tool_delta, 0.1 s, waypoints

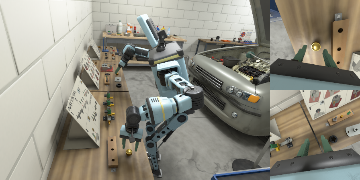R -120 532 1381, -50 87 3, 6 0 100, 40. L 29 675 651, 0 100 0, -98 0 20, 56. Base. Camera 729, 4 45 89, 100 -8 0

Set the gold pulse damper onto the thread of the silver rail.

R500499501 L499503536500501501500 B500501500
